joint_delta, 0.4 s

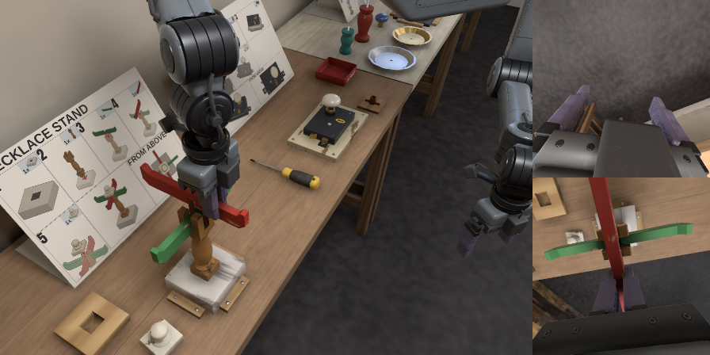R joints 39 107 -57 114 -70 5 63, 277 -566 1020, 0 0 -100, -64 77 0, 13. L joints 8 -6 -39 91 0 -100 39, 390 -36 834, 0 0 -100, 0 -100 0, 94. Torso joints 494. Base. Camera 776 -645 1580, -67 23 -70, 33 95 0

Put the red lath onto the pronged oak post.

R497497496498506496495493 B500500500
